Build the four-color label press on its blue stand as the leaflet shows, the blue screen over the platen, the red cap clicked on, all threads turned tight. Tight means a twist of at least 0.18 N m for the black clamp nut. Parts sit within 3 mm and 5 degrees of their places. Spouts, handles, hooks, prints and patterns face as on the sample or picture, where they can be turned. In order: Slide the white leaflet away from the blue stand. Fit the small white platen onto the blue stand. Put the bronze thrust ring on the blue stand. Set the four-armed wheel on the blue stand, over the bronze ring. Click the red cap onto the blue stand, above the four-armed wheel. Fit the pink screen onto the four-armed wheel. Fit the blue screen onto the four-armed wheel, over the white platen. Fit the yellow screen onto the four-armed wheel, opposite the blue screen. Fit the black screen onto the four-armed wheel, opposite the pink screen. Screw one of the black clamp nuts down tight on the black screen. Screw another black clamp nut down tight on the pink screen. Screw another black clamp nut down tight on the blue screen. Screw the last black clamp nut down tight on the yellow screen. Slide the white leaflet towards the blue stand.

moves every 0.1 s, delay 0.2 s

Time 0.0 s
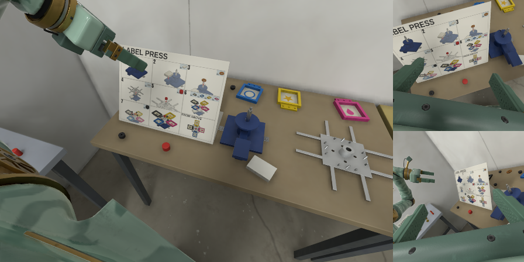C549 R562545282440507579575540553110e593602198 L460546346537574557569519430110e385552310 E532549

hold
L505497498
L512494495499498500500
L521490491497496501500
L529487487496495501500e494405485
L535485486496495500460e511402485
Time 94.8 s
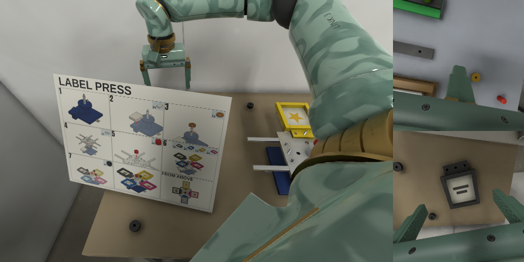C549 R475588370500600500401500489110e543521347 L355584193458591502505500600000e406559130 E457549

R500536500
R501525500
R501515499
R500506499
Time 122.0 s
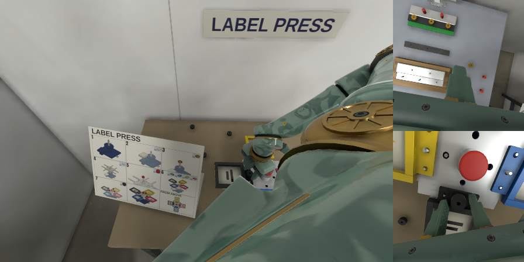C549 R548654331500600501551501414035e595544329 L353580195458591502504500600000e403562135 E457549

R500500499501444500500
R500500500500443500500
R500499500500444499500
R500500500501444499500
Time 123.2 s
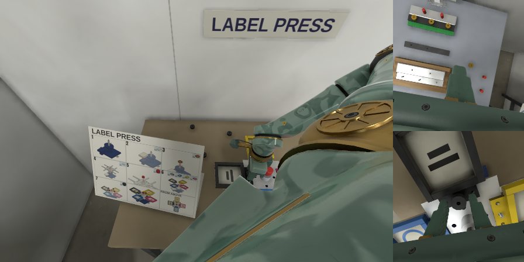C549 R548654331500600501510500600035e595544329 L353580195458591502504500600000e403562135 E457549

R500500500500444499500
R500500500500444499500
R500499500500444500500
R500499500500444500500
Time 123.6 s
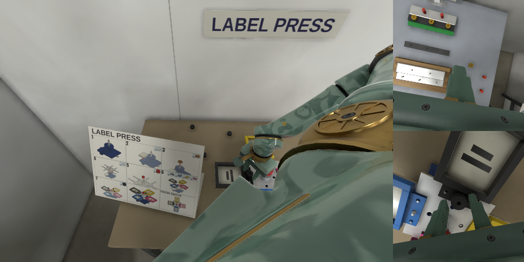C549 R548654331500600501432499574035e595544329 L353580195458591502504500600000e403562135 E457549

R500500500501445500500
R500500500501444500500
R500500500500444500500
R501500500500444499500
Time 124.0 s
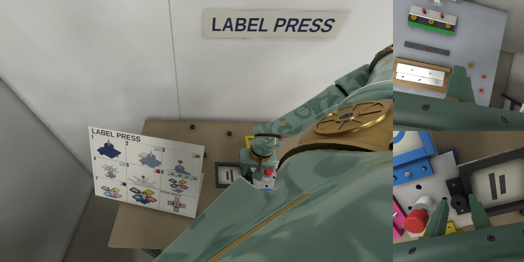C549 R548654331500600501400500499035e595544329 L353580195458591502504500600000e403562135 E457549

R500500500501447500500
R500500500500459500500
R500500500500475499465
R500500500500495500500
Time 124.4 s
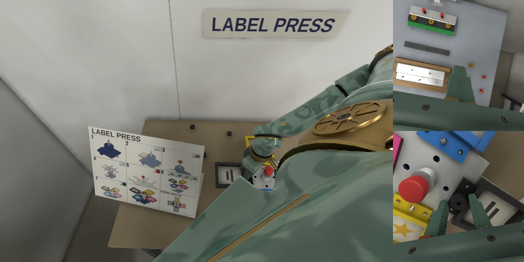C549 R548654331500600501432501426035e595544329 L353580195458591502504500600000e403562135 E457549

R500500500500514500500
R500500500500534500500
R500500500500549500500
R500500500500555500500
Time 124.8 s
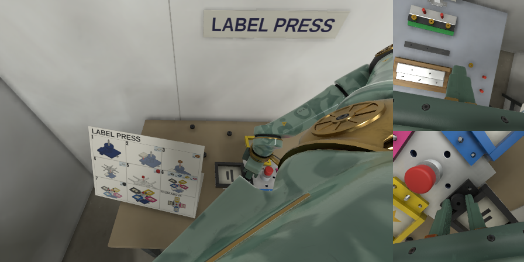C549 R548654331500600501442501419024e595544329 L353580195458591502504500600000e403562135 E457549

R500500500500556501500
R500500500499556501500
R500500500499556501500
R500500500500556501500
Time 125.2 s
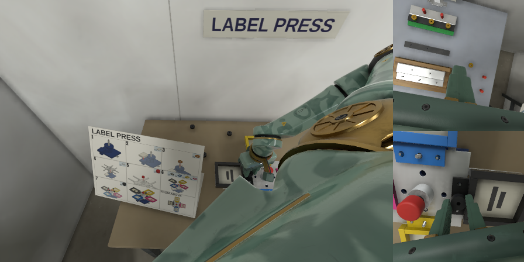C549 R548654331500600501402500482024e595544329 L353580195458591502504500600000e403562135 E457549

R500500500500556501500
R500500500500555501500
R500500500500556501500
R500500500500556500500
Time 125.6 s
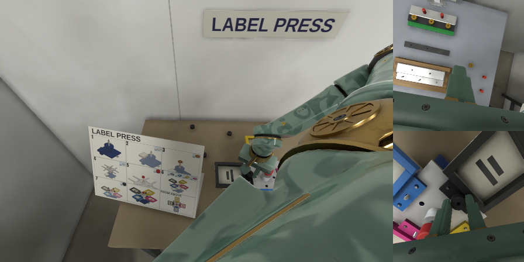C549 R548654331500600501421500562024e595544329 L353580195458591502504500600000e403562135 E457549

R500500500500556500500
R500500500500556501500
R500500500500556501500
R500500500500556500500
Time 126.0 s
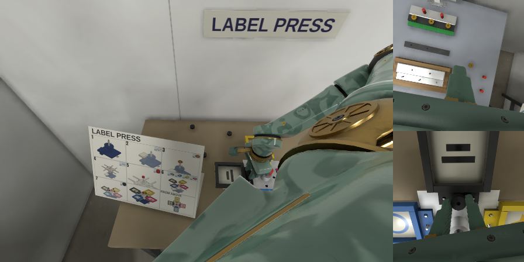C549 R548654331500600501493499600024e595544329 L353580195458591502504500600000e403562135 E457549

R500500500499556500500
R500500500499556501500
R500500499500556501500
R500500499499556501500
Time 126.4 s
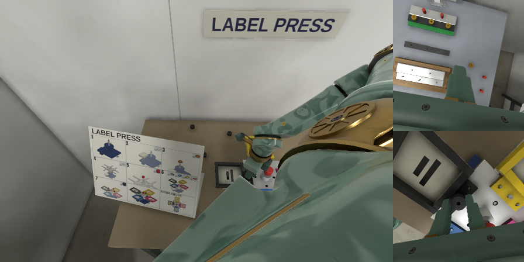C549 R548654331500600501569499572024e595544329 L353580195458591502504500600000e403562135 E457549

R500500499499556501500
R500500500499555501500
R500500500500555501500
R500499500500557501500
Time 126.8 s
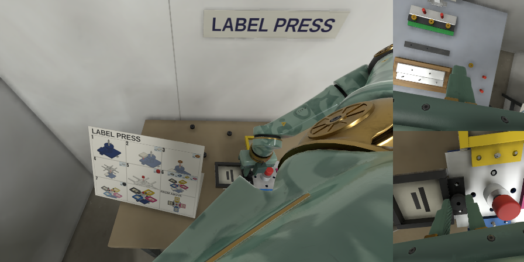C549 R548654331500600501600500496024e595544329 L353580195458591502504500600000e403562135 E457549

R500499500500556501500
R500499500500556501500
R500500500500554500500
R500500500500541500500
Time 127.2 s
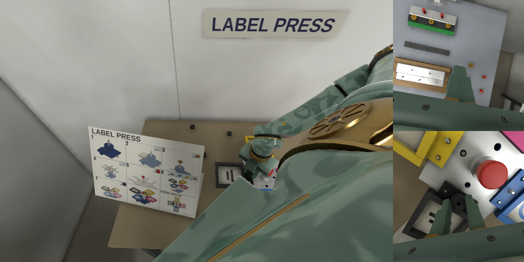C549 R548654331500600501565500424024e595544329 L353580195458591502504500600000e403562135 E457549

R500500500500526500500
R500500500500513500500
hold
hold
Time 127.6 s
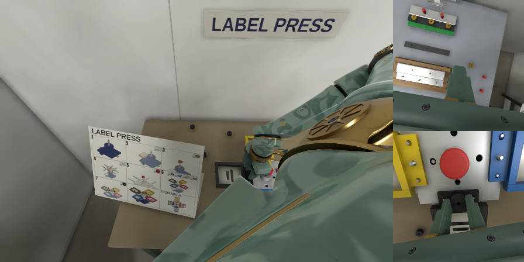C549 R548654331500600501509501400024e595544329 L353580195458591502504500600000e403562135 E457549

R500500500500491500511
R500499500500481500500
R500499500500465500500
R500499500500452500500
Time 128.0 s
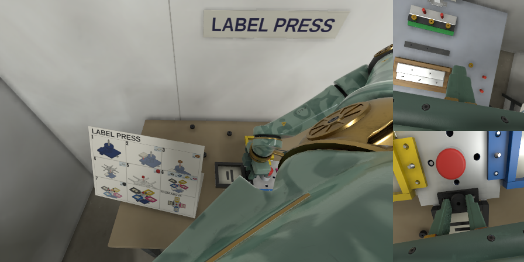C549 R548654331500600501510501400035e595544329 L353580195458591502504500600000e403562135 E457549

R501500500501446500500
R501500500501444500500
R500500499500444500500
R500500500500444500500
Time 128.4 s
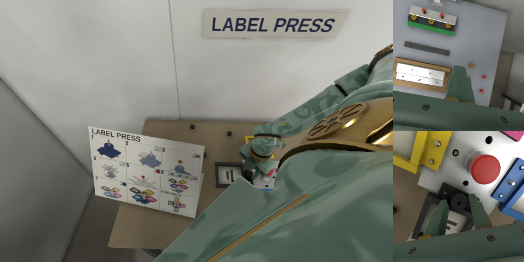C549 R548654331500600501567501426035e595544329 L353580195458591502504500600000e403562135 E457549

R500500500501444500500
R500499500501444500500
R500499500500444499500
R500500500500444499500
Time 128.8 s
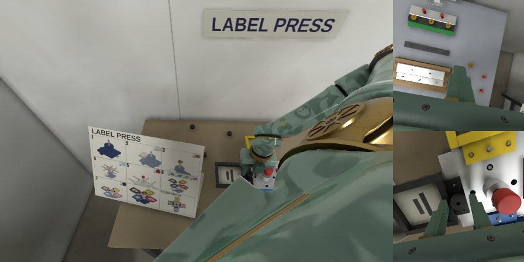C549 R548654331500600501600500501035e595544329 L353580195458591502504500600000e403562135 E457549

R500500500501444500500
R500500500501444500500
R500500500500444500500
R500500499500444500500
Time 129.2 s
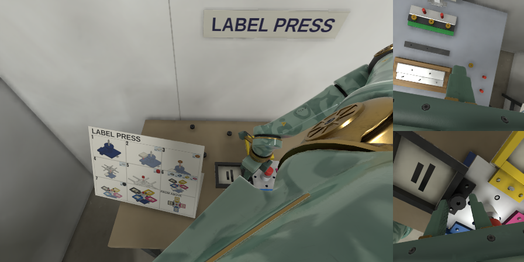C549 R548654331500600501566499575035e595544329 L353580195458591502504500600000e403562135 E457549

R500499500500444500500
R500499500500444500500
R500500500500445500500
R500500500501445500500
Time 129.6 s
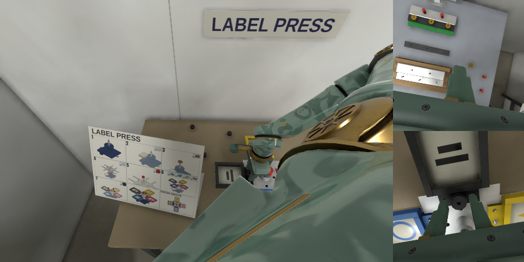C549 R548654331500600501488499599035e595544329 L353580195458591502504500600000e403562135 E457549

R500500500501444500500
R500500500500443499500
R500500500500444499500
R500500500500445500500
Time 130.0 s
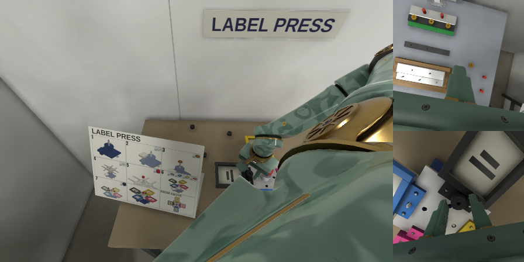C549 R548654331499600501419499558035e595544329 L353580195458591502504500600000e403562135 E457549

R501499500501444500500
R501499500501444500500
R500500500500444500500
R500500500500446499500
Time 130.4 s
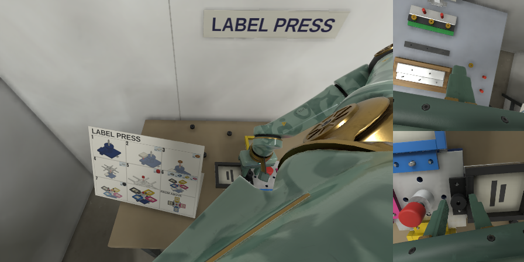C549 R548654331500600501402500478035e595544329 L353580195458591502504500600000e403562135 E457549

R500500500500459499500
R500501500500475500465
R500501500500496500500
R500500500500515500500
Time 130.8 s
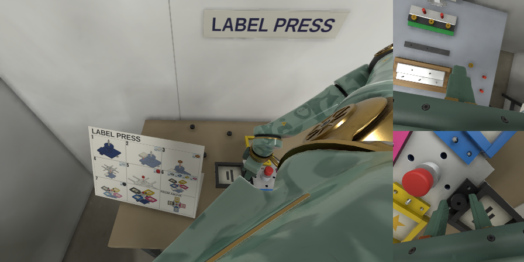C549 R548654331500600501443501418035e595544329 L353580195458591502504500600000e403562135 E457549

R500500500500534500500
R500500500500548500500
R500500500500555500500
R500500500500556500500
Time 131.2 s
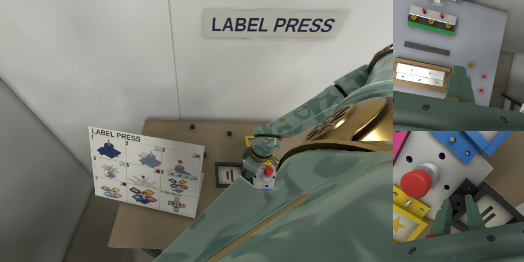C549 R548654331500600501430500429023e595544329 L353580195458591502504500600000e403562135 E457549

R500500500500556501500
R500500500500556501500
R500500500500556501500
R500499500500556501500
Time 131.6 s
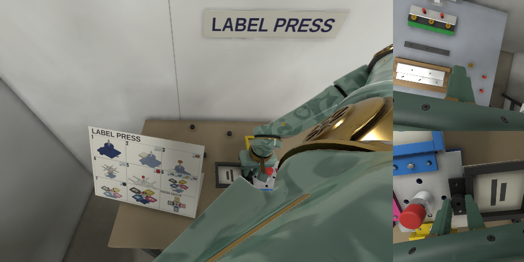C549 R548654331500600501400500503023e595544329 L353580195458591502504500600000e403562135 E457549

R500499500500556501500
R500500500500556501500
R500500500500556501500
R500499500500556501500
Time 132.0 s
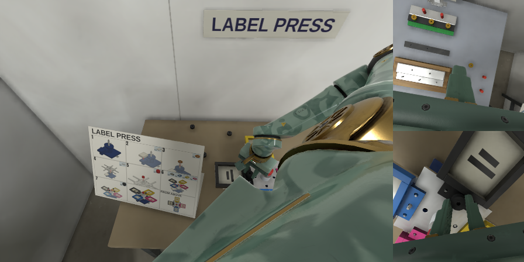C549 R548654331501600501436500576023e595544329 L353580195458591502504500600000e403562135 E457549

R500499500500556501500
R500499500500556501500
R500499499500556501500
R500499499500556501500
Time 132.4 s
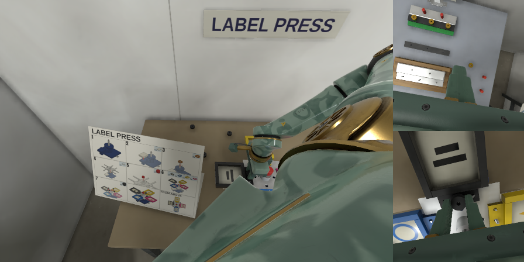C549 R548654331501600501514499599023e595544329 L353580195458591502504500600000e403562135 E457549

R500500500500556501500
R500500500500556501500
R500499500500556501500
R500499500500556501500
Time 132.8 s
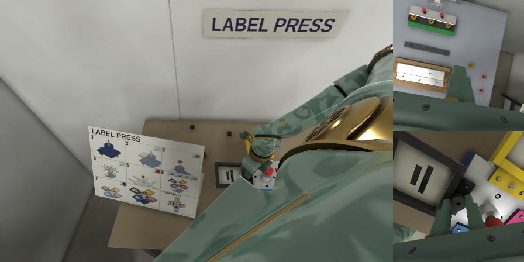C549 R548654331500600501583499556023e595544329 L353580195458591502504500600000e403562135 E457549

R500499500500556501500
R500499500500556501500
R500499500500556501500
R500500500499556501500
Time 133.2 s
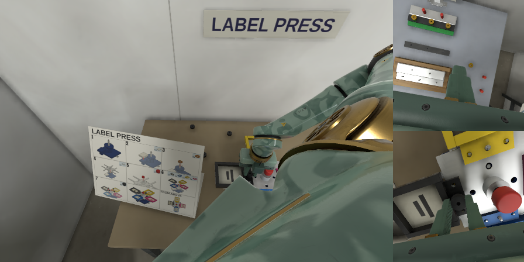C549 R548654331500600501597500476023e595544329 L353580195458591502504500600000e403562135 E457549

R500500500499556501500
R500499500500554501500
R500499500500541500500
R500500500500526500500
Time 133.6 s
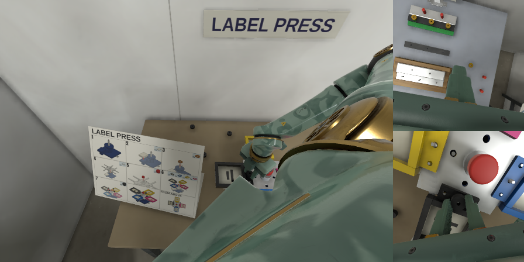C549 R548654331500600501547500412023e595544329 L353580195458591502504500600000e403562135 E457549

R500500500500513500500
hold
hold
R500499499500492501512
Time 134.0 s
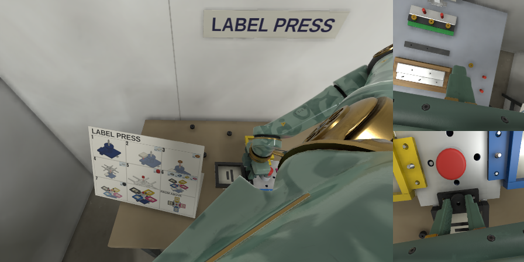C549 R548654331500600501505501400023e595544329 L353580195458591502504500600000e403562135 E457549

R500499499500481500500
R500499500501465500500
R500499500501452500500
R500500500500445500500
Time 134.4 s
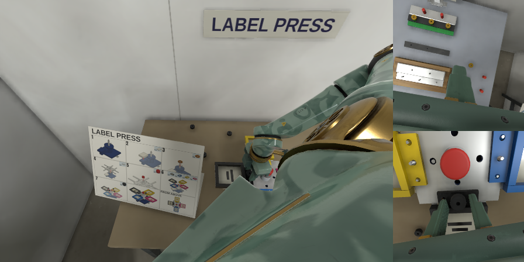C549 R548654331500600501518501402035e595544329 L353580195458591502504500600000e403562135 E457549

R500500500500444500500
R500500500500444500500
R500499500501444500500
R500499500501444500500
